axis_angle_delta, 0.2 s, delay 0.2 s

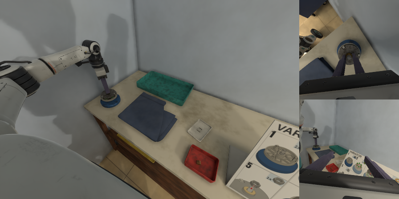R 207 -379 349, 84 53 -13, 53 -85 2, 128. L 502 518 103, 0 0 -100, 59 81 0, 27. Base. Head 26 44. Camera 144 36 529, 65 31 -69, 44 -90 0

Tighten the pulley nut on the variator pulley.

left position: 0.0 0.0 0.0; rotation: 0.00 0.00 -1.00 4.6; gripper: 0.7
base: 0.0 0.0 0.0
